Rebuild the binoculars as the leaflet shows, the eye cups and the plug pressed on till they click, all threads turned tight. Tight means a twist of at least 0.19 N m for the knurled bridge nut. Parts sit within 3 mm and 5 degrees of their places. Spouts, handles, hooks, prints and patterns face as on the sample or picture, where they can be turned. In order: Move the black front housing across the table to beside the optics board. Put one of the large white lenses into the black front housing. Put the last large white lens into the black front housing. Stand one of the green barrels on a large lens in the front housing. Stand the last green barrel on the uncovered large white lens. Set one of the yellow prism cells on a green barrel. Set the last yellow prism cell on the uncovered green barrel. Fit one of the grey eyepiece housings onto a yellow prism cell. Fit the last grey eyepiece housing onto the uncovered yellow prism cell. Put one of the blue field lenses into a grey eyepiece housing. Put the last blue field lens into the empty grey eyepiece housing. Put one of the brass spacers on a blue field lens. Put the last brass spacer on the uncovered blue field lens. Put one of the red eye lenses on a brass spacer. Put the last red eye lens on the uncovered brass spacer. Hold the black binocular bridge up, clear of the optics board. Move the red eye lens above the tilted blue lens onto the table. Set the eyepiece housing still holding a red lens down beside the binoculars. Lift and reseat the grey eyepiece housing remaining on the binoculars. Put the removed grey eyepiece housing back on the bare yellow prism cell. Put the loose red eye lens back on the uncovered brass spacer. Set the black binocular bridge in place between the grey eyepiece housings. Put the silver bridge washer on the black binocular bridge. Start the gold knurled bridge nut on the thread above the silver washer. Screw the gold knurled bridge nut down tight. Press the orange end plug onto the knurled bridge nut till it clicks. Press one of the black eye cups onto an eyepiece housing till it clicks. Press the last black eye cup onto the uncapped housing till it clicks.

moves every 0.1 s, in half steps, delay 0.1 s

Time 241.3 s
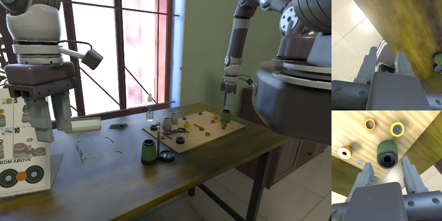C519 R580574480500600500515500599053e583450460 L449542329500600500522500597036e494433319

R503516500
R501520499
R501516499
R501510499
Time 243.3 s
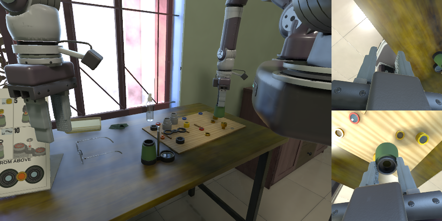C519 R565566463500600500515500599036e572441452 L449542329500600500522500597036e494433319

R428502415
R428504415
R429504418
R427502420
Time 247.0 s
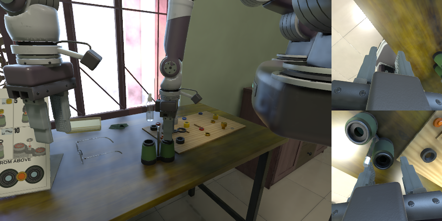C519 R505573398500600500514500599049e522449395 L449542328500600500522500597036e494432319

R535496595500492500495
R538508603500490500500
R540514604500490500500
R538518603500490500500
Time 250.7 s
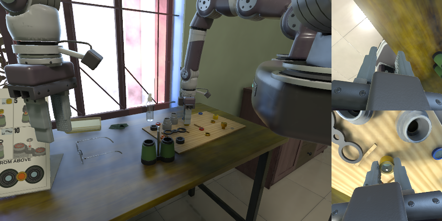C519 R527586459500600500494500600026e541463445 L449542329500600500522500597036e494432319

R462446429
R454450414500498500500
R451454406500498500500
R449454404
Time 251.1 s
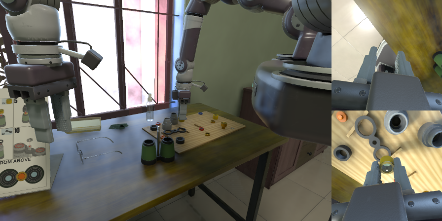C519 R518576445500600501493499600026e536453434 L449542329500600500522500597036e494432319

R449454404497498500500
R451456406497498500500
R451456406
R449454407500498500500
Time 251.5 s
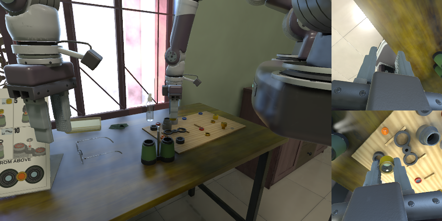C519 R507567425500600501492499600026e531445418 L449542329500600500522500597036e494432319

R448454406499496501500
R448456406
R448464406497498500500
R448476406
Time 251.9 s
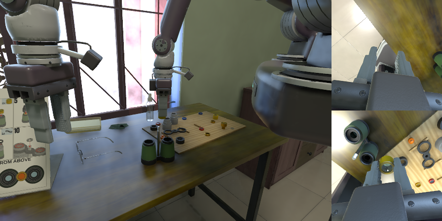C519 R497558406500600501490499600026e529439402 L449542329500600500522500597036e494432319

R454508417500498500500
R465538435
R481558461
R494560486
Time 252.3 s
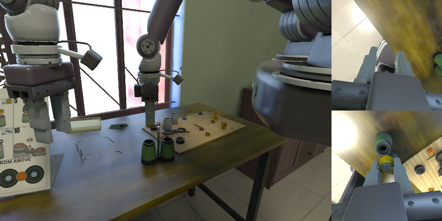C519 R488561390501600501489499599026e525443390 L449542328500600500522500597036e494432319

R501548499
R501530501499500501500
R503514500
hold
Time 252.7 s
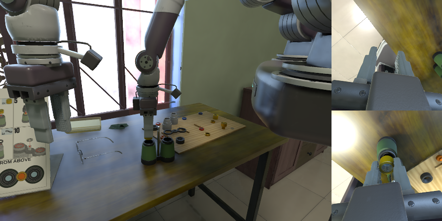C519 R487570389500600500489500599026e521451389 L449542329500600500522500597036e494432319

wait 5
R503498503
hold
hold
hold
R503506500
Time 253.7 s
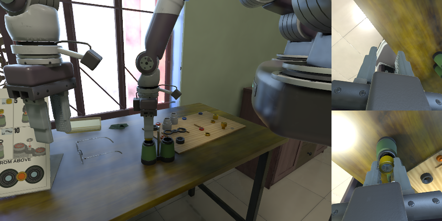C519 R487570390500600500489500599026e521452389 L449542329500600500522500597036e494432319

R504512501
R504516501
R503516500
R503514500
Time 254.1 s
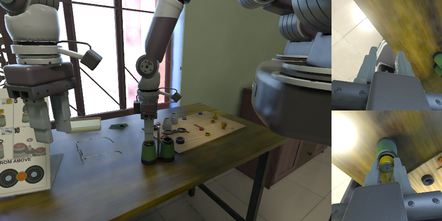C519 R487573390500600500489500599026e520454389 L449542329500600500522500597036e494432319

R503512500500500500514
R501506501
hold
hold
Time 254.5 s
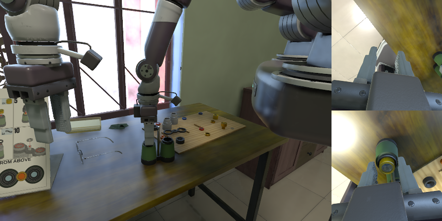C519 R487575390500600500489500599040e519456389 L449542329500600500522500597036e494432319

R503496500
R503486500
R503472500
R504446504
R510428512
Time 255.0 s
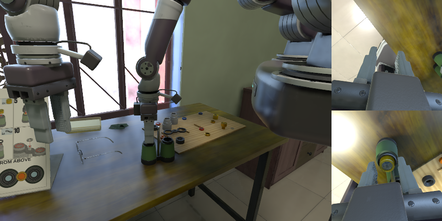C519 R487573390500600500489500599040e520454389 L449542329500600500522500597036e494432319

R527426533
R548438555
R562464571
R569492582500500500504
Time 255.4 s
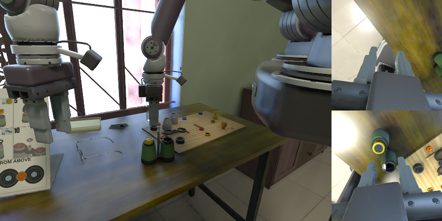C519 R492559396500600500489500599040e527441393 L449542328500600500522500597036e494432319

R572514585
R572520585
R573522583
R573522583
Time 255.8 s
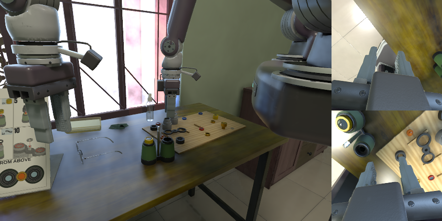C519 R506560413500600500489500599044e531438406 L449542329500600500522500597036e494432319

R570522583
R574524585
R572524585
R570524583500500500500
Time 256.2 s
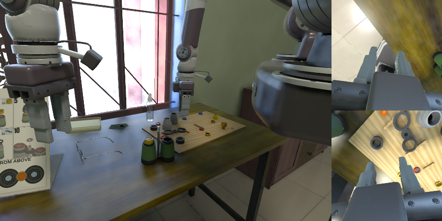C519 R521565430500600500489500599044e537440422 L449542329500600500522500597036e494432319

R570524583
R572522585
R574524585
R573524583
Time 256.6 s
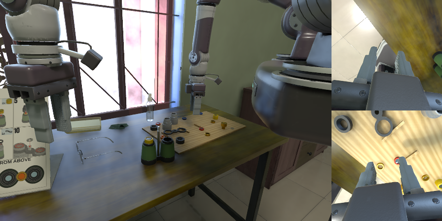C519 R535570448499600499489500599044e546444437 L449542329500600500522500597036e494432319

R573524583
R572522585
R570524583
R570524583
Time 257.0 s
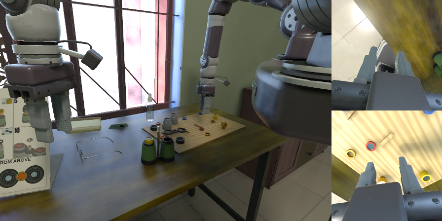C519 R549575465499600499489500599044e558450450 L449542329500600500522500597036e494432319

R569522582
R566522576
R555520564
R543516551
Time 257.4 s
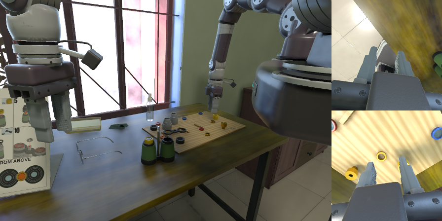C519 R563580482499600499489501599044e571457460 L449542329500600500522500597036e494432319

R528514531
R515514514
R506510503
hold
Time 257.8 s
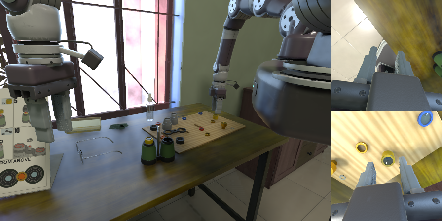C519 R569583489500600500489500599044e576462463 L449542329500600500522500597036e494432319

hold
hold
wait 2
R498498496
hold
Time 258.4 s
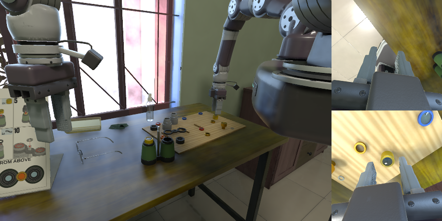C519 R569584489500600500489500599044e576462463 L449542329500600500522500597036e494432319

hold
hold
R503504500
R504512501
